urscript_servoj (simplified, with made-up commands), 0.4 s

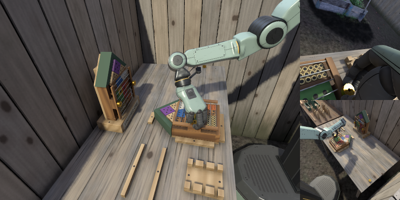R joints -10 40 44 35 -95 -107, 620 208 112, 0 0 -100, -45 89 0, 18, tips 18 37 148, 30 75 149, 8 74 148, -14 51 67. Torso joints 831. Base. Camera 698 751 637, 15 -79 -59, -99 -11 -10
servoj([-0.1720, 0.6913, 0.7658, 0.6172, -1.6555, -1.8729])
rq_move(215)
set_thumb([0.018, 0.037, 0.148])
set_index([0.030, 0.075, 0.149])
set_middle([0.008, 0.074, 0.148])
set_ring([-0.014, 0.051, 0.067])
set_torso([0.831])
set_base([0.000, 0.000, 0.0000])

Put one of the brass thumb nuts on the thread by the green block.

servoj([-0.1522, 0.4987, 1.1062, 0.6437, -1.5278, -1.4612])
rq_move(248)
set_thumb([0.020, 0.048, 0.145])
set_index([0.029, 0.070, 0.148])
set_middle([0.008, 0.071, 0.147])
set_ring([-0.013, 0.051, 0.068])
set_base([0.000, 0.000, -0.0003])
